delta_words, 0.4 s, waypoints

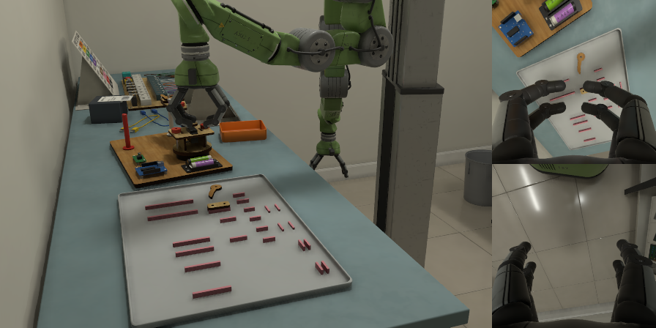R 308 795 1921, 0 100 0, -100 0 -6, 126, tips 18 -74 147, 18 74 147, -18 74 147, -18 -74 147. L -113 321 1078, -1 100 0, 99 1 -13, 22, tips 19 19 131, 18 -19 131, -18 -19 130, -18 19 131. Base. Camera 1314, -1 36 93, 100 3 0

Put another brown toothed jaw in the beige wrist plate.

R right 0 tipaway 0t500500500i500500500m500500500r500500500 L right 16 down 150 near 2 ccw 1 open 1t500501500i500501500m500500500r500500500 B500500500
